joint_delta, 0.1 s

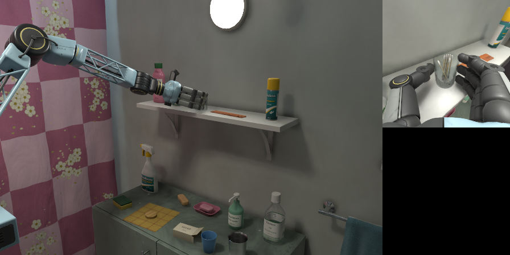R joints -31 43 -40 82 -76 23 -156, 1026 -74 562, 76 -58 -29, -60 -80 0, 51, tips 0 -39 176, 30 34 178, 0 36 178, -30 34 178. Torso joints 664. Camera -119 -974 805, 75 62 -25, 64 -77 -1

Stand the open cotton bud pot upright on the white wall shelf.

R501501501500501500500501t500499500i500501500m500501500r500501500
